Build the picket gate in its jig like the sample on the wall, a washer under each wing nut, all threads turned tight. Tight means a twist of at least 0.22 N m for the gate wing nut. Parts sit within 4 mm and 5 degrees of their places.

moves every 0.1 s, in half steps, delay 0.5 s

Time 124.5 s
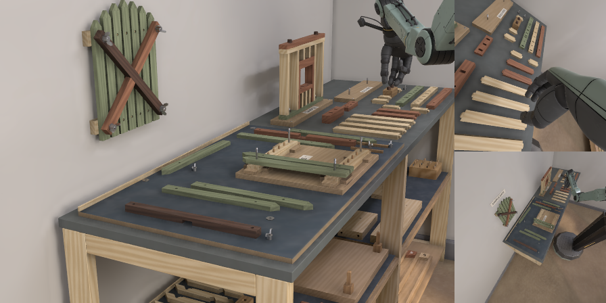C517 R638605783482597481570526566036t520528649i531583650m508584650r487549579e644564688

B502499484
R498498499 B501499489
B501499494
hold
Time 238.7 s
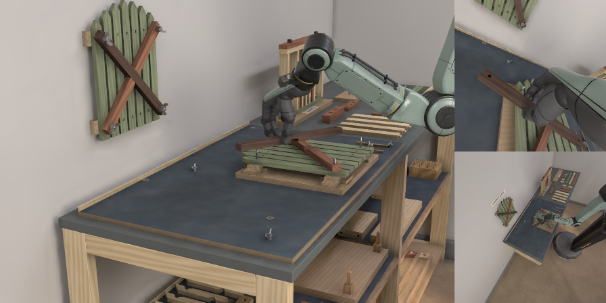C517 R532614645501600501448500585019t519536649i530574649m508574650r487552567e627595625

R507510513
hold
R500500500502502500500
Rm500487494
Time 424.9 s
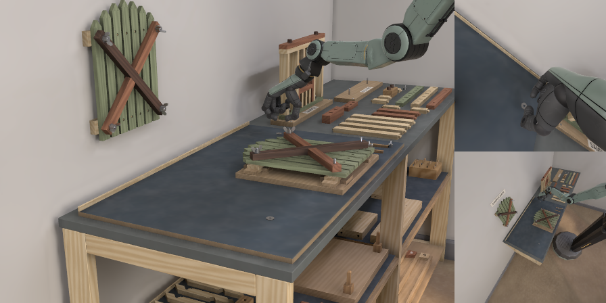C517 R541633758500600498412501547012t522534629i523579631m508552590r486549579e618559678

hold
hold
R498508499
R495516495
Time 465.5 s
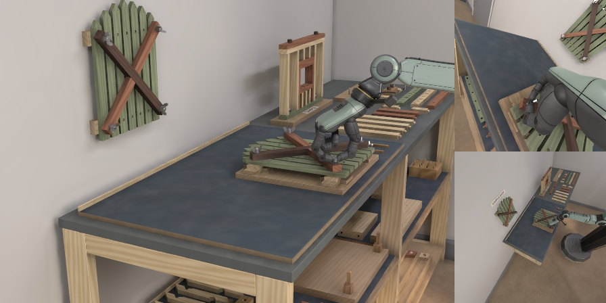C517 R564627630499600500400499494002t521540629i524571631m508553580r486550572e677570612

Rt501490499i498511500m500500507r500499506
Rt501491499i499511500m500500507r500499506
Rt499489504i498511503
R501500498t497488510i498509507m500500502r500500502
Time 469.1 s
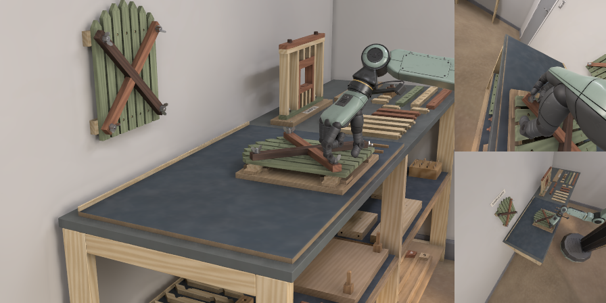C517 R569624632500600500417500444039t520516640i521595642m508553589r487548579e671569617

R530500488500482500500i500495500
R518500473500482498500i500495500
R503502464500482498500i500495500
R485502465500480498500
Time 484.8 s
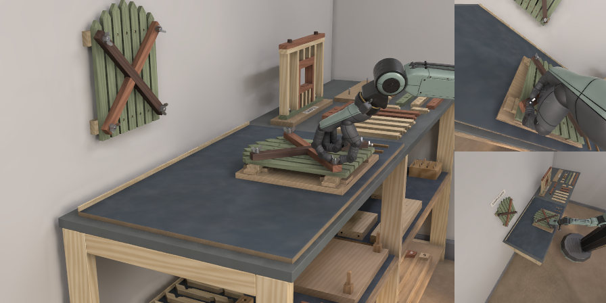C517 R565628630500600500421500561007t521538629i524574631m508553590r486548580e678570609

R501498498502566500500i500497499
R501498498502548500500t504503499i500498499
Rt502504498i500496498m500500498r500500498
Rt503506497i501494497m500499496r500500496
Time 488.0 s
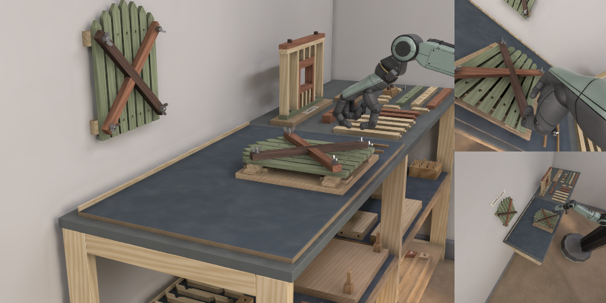C517 R587618676499600499414500550010t522536629i523577630m508552589r487548580e685571613

R535538576
R529534559
R520528540
R512520524
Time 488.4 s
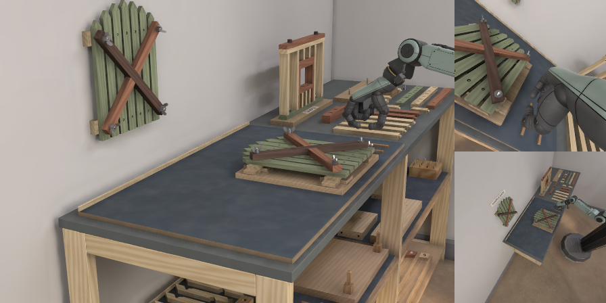C517 R599625699500600499413500549010t522536629i523577630m508552589r487548580e682570620

R507512511
hold
hold
hold
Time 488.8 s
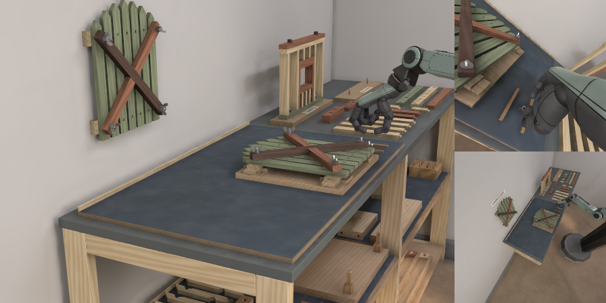C517 R606634714500600499413500548010t522536629i523577630m508552589r487548580e679568630

R497506495500498500500
R494514491
R494522491500498502500
R494524491500498502500
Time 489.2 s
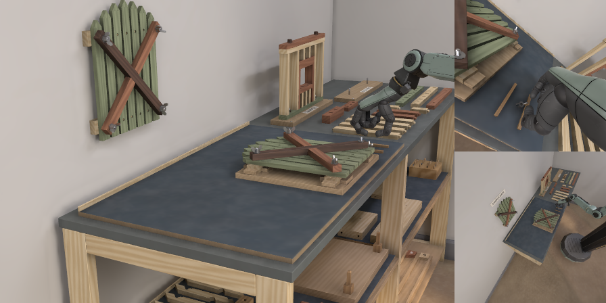C517 R607636716500600500413500549010t522536629i523577630m508552589r487548580e678567632

R497524495500498500500
R500524498
R500520500
R500514500
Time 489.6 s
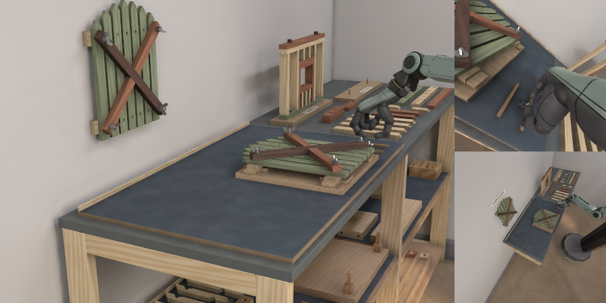C517 R607638715500600500412500548010t522536629i523577630m508552589r486548580e678567632

R500508500
hold
hold
Rt500503500i500497501
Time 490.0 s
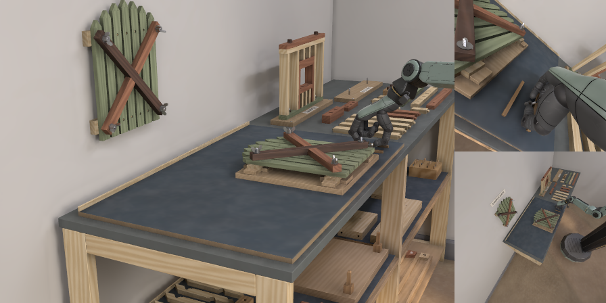C517 R606643714500600500411500547010t522536629i523577630m508552589r487548580e678567632

Rt500504500i500496501
Ri500496501
Rt500503500i501495500
Ri501495500
Ri501495500
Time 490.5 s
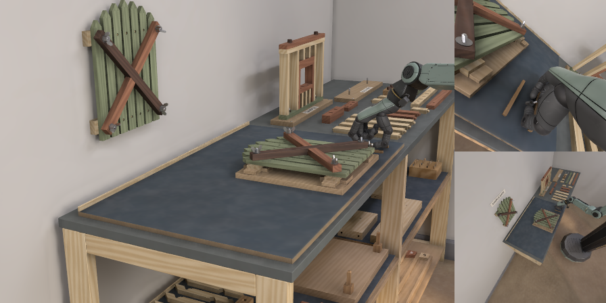C517 R606644714500600500412500547010t522536629i523577630m508552589r487548580e677567633

Rt500503499i500495500
Rt500500499i500499499
Rt500501498i500498498m500500497r500500497
Rm500500496r500500496
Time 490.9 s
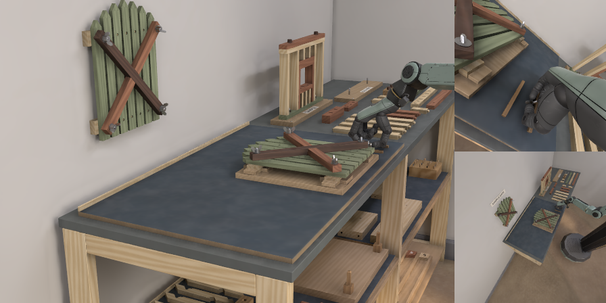C517 R605644715500600500412499547004t522539629i524573631m508552589r487548580e677567633

Rt500503499i500497500
Rm500500496r500500497
Rm500500496r500500497
Rm500500496r500500497
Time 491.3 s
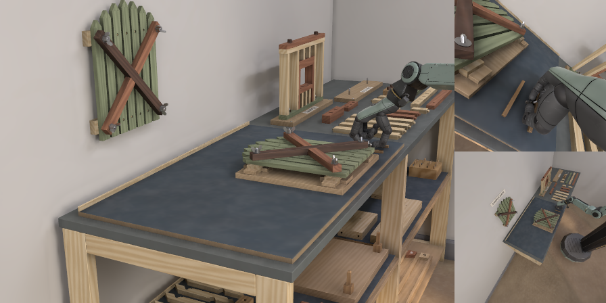C517 R606644715500600500412500547002t522540629i524570631m508552589r487548580e677567633

Rt501503499m500500497r500501497
R501496498m500501498
R501486496
R496472491500496500500i500496498r500501499
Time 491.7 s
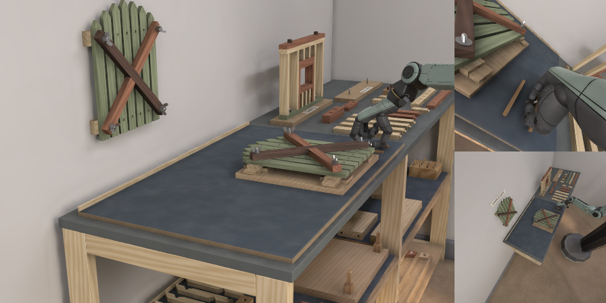C517 R606645714500600500412500547002t522540628i524570630m508552586r487549576e677567633

R491458482500488500500
R490456478500474500500
R487462474500458500500
R488466476500446500500
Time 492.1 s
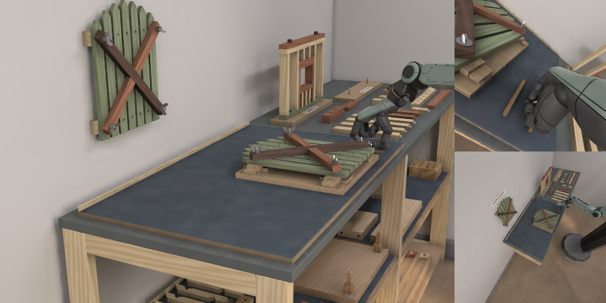C517 R606644714500600500412500547001t522541628i524570631m508553581r486549572e677567632

R488468476498442500500
R490472476498442499500
R490476476498442499500
R487478474498442500500
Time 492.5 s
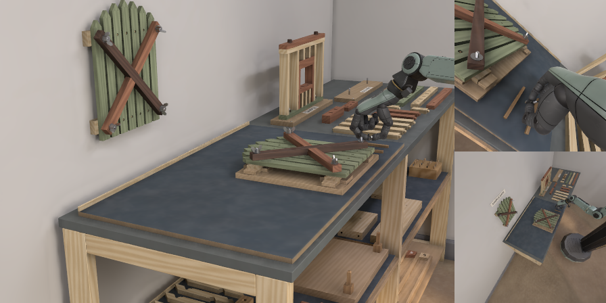C517 R605636711500600500407500537002t523541628i524569631m508553580r486550571e678568631

R487480474498442500500
R489482472498442500500
R486484470498442500500
R486486470498442499500
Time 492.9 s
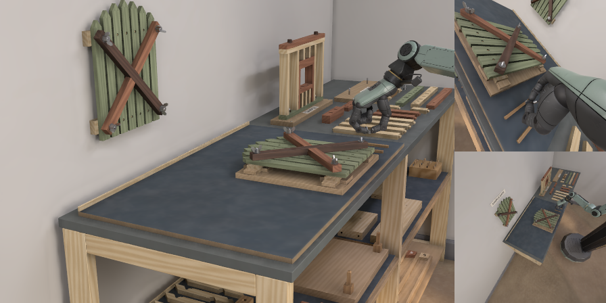C517 R602630705500600501400500496002t523541628i524569631m508553580r486550571e675566637

R486488470500442498500
R486490468500442498500
R485492467498442499500
R485494465498444500500
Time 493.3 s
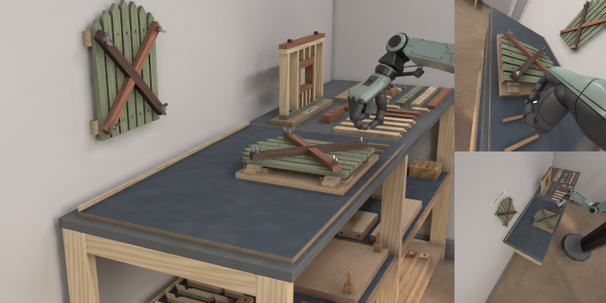C517 R600625699499600501411500454002t523541628i524569631m508553580r486550571e669562644

R484496461500444500500
R482498459500448498500
R481500457500456498500
R484504461498472500500
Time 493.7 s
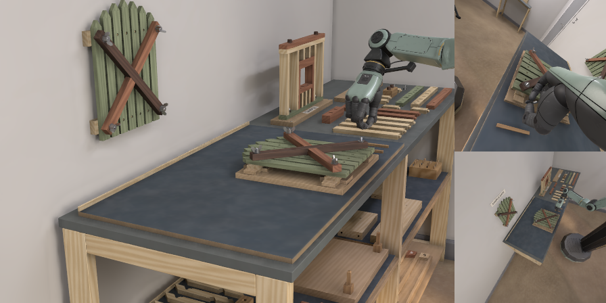C517 R597623692500600501439501421002t523541628i524569631m508553580r486550571e661557650

R486508468498488500500
R493510481
R498506492
hold
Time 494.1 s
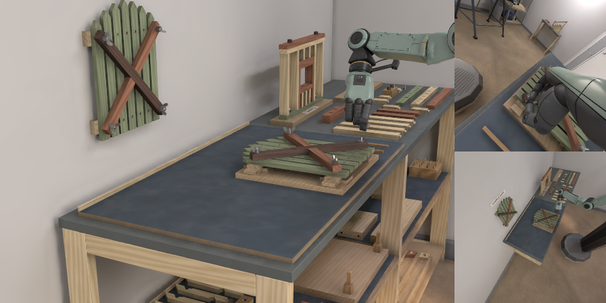C517 R593622684500600500477500403002t523541628i524569631m508553580r486550571e652552652

hold
R502502500
R504506499
R504506501
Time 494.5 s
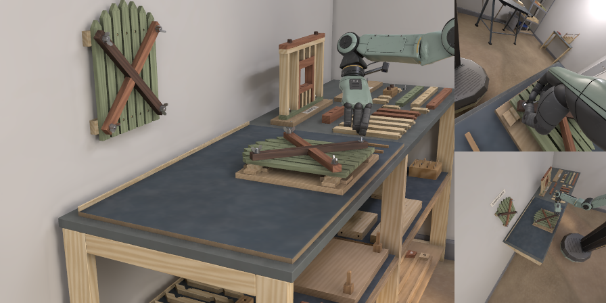C517 R590624677500600500491500400002t523541628i524569631m508553580r486550571e649552650

R500504502
R498502500
R498502499
R500502498
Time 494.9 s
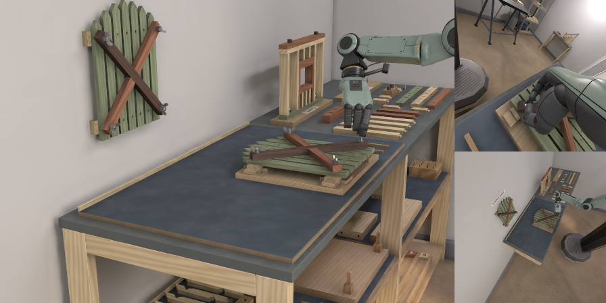C517 R590624677500600500490500400002t523541628i524569631m508553580r486550571e649552650

R501502498
R504500499
R502500501
hold
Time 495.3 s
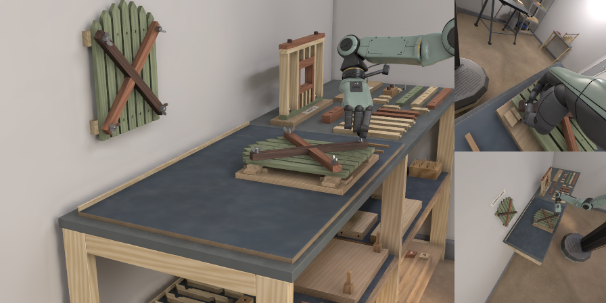C517 R590625677500600500490500400002t523541628i524569631m508553580r486550571e649552650

R497502503t500502500i501496498
R498504500
R500504500
R501504498
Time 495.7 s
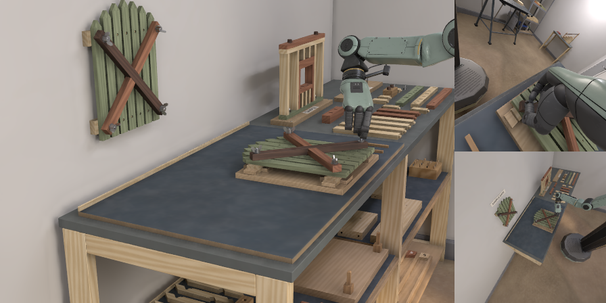C517 R591625677500600500490500400002t523541628i524569631m508553580r486550571e649552649

hold
hold
R500504500
hold
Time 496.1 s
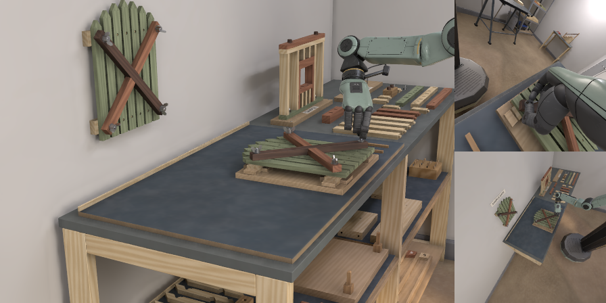C517 R591626677500600500490500400002t523540629i525569630m508553580r486550571e649552650

hold
R500496500
R500488500
hold
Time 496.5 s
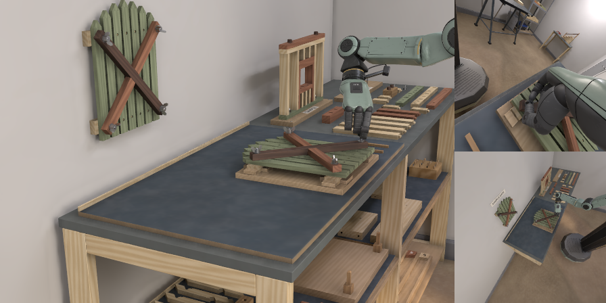C517 R591626677500600500490500400002t523540629i525569630m508553580r486550571e649552650

hold
hold
hold
R498502499
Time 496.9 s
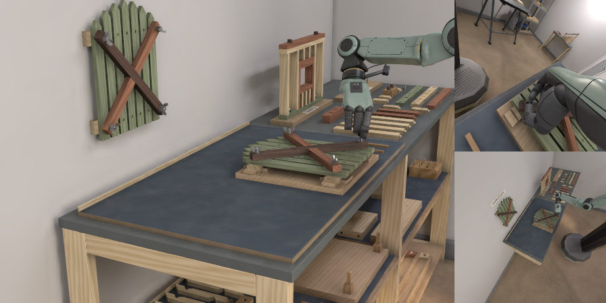C517 R591625677500600500490500400002t523540629i525569630m508553580r486550571e649552650

R496504499
R498504500
hold
R500502500
R500502498
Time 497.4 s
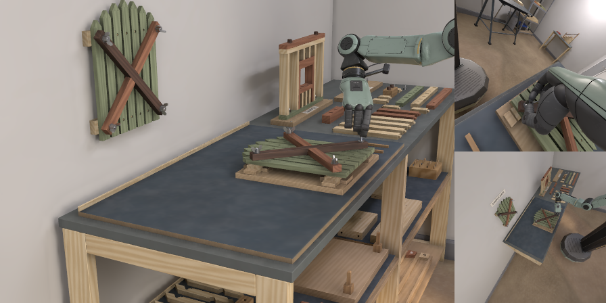C517 R591624677500600500490500400002t523540629i525569630m508553580r486550571e649552650

hold
R502500500
R502500501
R500502502
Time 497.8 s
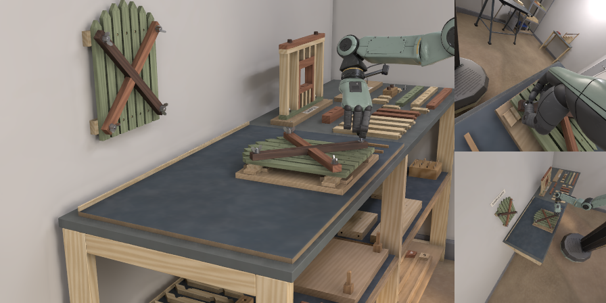C517 R590625677500600500490500400002t522540629i525569630m508553580r486550571e649552650

R499502502
R500502500
R500504498
hold
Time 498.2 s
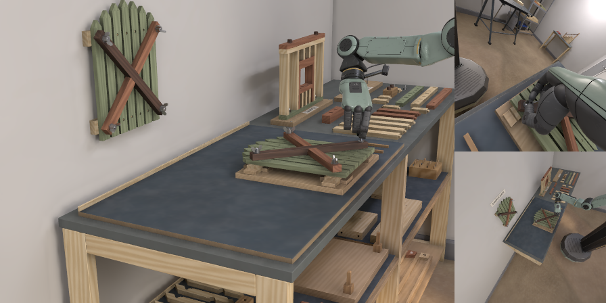C517 R590625677500600500490500400002t522540629i525569630m508553580r486550571e649552650

R500504500
hold
hold
R502502500
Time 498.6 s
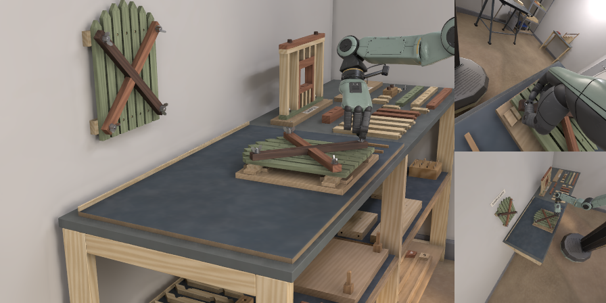C517 R590626677500600500490500400002t523540629i525569630m508553580r486550571e649552650

R504504499t500504498i500497499
R502506500
R500504500500506500500
R500502502500538500500
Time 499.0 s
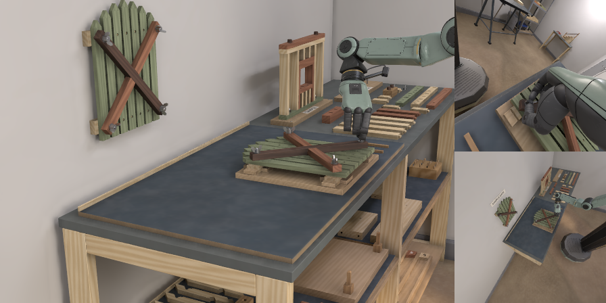C517 R590626677500600500490500400002t522540629i525569630m508553580r486550571e648552650

R500500502502572500500
R502500501502590500500
R503500503500596502500
R503500503500594502500
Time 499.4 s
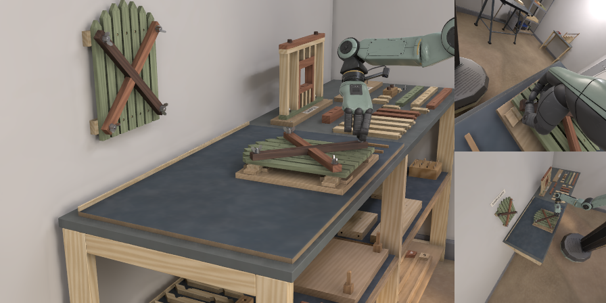C517 R590627677500600500490500400002t522540629i524569631m508553580r486550571e649552650

R500502502500590502500
R502502501500584502500
R503500503500578502500
R502500501500574502500
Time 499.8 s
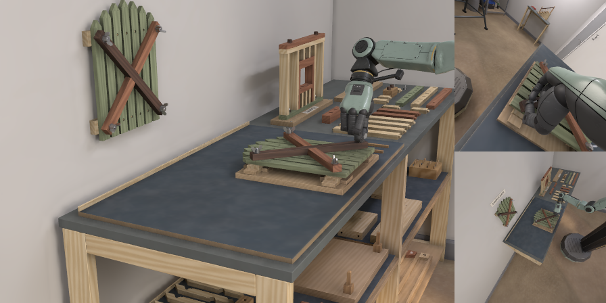C517 R590627677501600500447501415002t521540629i524570631m508553580r486550571e659559643

R502500501502568501500
R502500501502562500500
R502502501500558500500
R502502501500552502500
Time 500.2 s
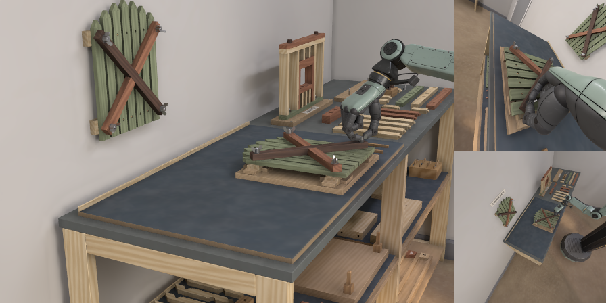C517 R591627678500600500406500467002t521540629i524570631m508553580r486550571e674567628

R502500501502532501500
R502500501502512500500
hold
hold
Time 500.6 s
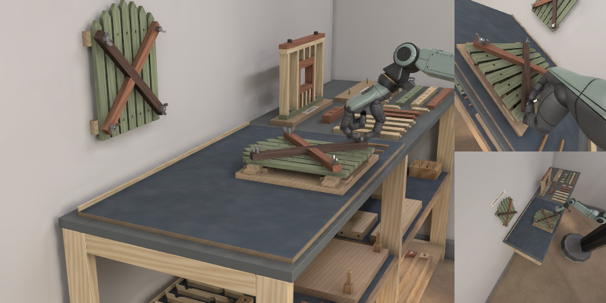C517 R591627678500600500402500517002t521541629i524570631m508553580r486550571e683570617

Rt501502499i501497498
R502498500t500501500i500499500
R502496500t500499500i500501500
R500492498
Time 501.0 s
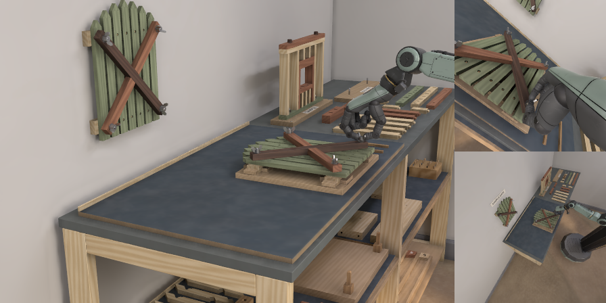C517 R591627678500600500409500542002t522541629i524570631m508553580r486550571e686571613

R499492496t500499500
R500496494t500498500i500501500
Rt500496500i499503500
Rt501492500i499508499m500500503r500499503
Rt501491501i499511499m500499506r500499505
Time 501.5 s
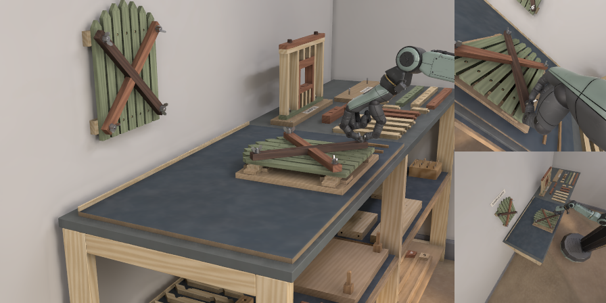C517 R591627678500600500409500542003t522540629i524571631m508553580r486550571e686571613

Rt501490500i499511499m500500507r500499506
Rt500490500i499510500m500500506r500499505
R501498498t497489506i498510504r500499504
R500498494t496489512i498507508
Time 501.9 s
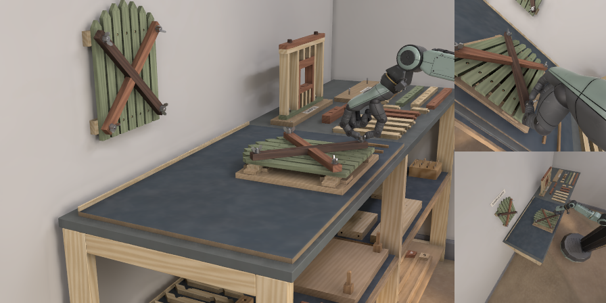C517 R591626677500600500409500542006t522538629i524573631m508553580r486550571e686571613

R502498491t496494510i498507510m500500501
R504500491t498498504i499505507
R506500492t499499501i499503504
R508500492
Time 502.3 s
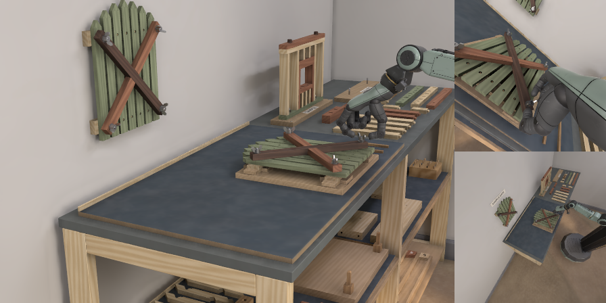C517 R591626677500600500409500542023t522527629i523585630m508553587r487549577e686571613

R508502492t501499501
R508502490
R507500488
R509498487i501496499
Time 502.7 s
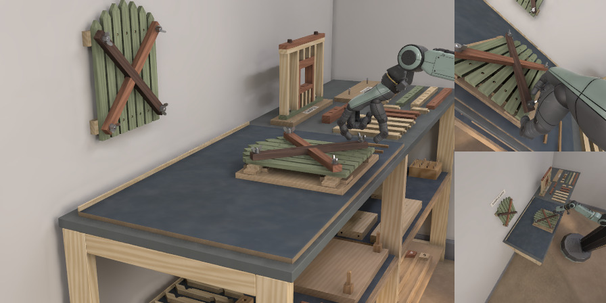C517 R592626675500600500409500542038t518517640i520595641m508553589r487548579e687571612

R511494485i501493499
R511492487i502490499
R512490507500490500500i502488499
R514492530500482500500i500497500
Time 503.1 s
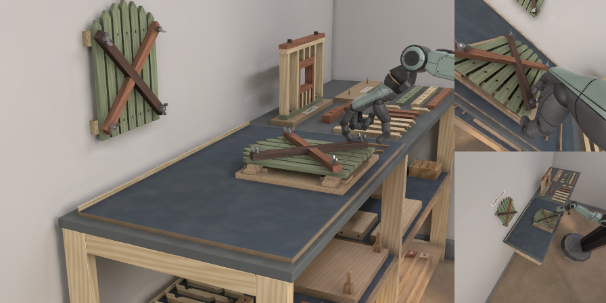C517 R593626674500600500409499542041t519516640i519600642m508553589r487548579e689571610

R522496538498480500500i499502500
R531502533500480500500i499503500
R537502517500482500500
R541500500500482500500
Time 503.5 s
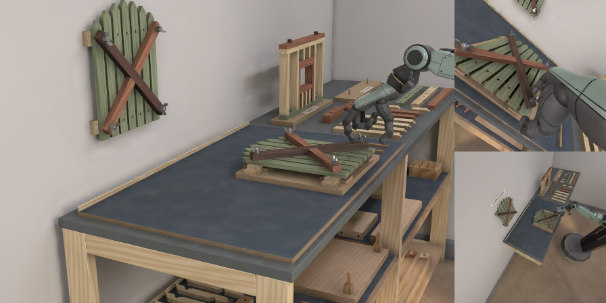C517 R595625672500600500409500542040t519516640i519597642m508553589r487548579e691571609

R534498481500482500500
R519500470500482498500i501497500
R500502469500480498500i501496500
R485502473500480500500
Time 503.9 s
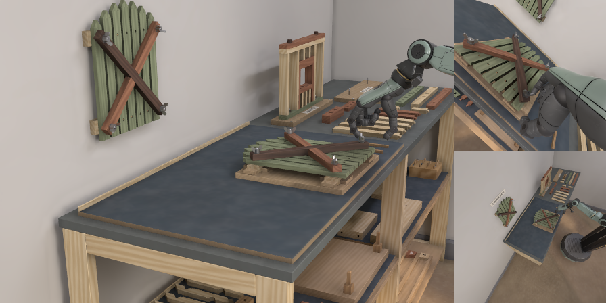C517 R600624678500600500404500529040t519516640i519598642m508553589r487548579e689571611

R473502482500480500500i501497500
R463502493500480498500
R460502512500480498500i500502501
R464502530500480498500i500504501
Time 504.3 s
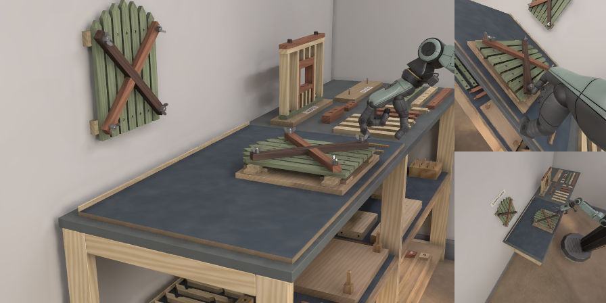C517 R607624676500600500401500515041t519516640i519599642m508553589r487548579e691571609

R480502542498482500500i499505501
R496500550500482500500i499505500
R514498546500482500500
R526498537500482500500
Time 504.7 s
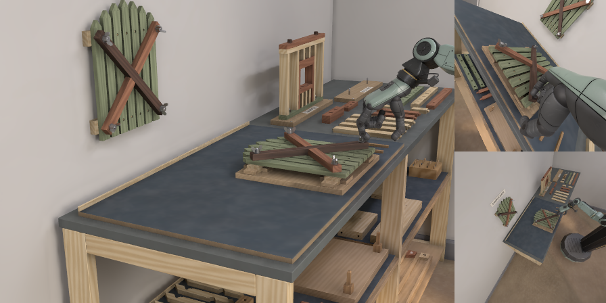C517 R602624672499600501400499501037t519516640i520592641m508553589r487548579e688571612

R534500520500482500500i499498500
R536500503500482500500
R532500486500482498500i500495500
R520500474500482498500
